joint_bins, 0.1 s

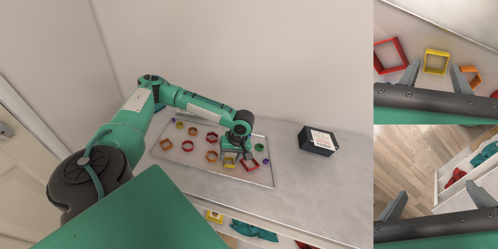R joints 145 80 -124 117 -73 105 -144, 430 -445 265, 0 0 -100, 0 100 0, 110. L joints 87 49 -96 119 84 -84 113, 489 202 39, -1 0 -100, -68 74 1, 56. Torso joints 551. Base. Head 48 41. Camera 111 62 550, 51 56 -65, 74 -67 0

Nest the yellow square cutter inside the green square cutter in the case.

128 128 128 128 128 128 128 255 127 128 128 128 127 129 128 130 128 128 128 128 128 128
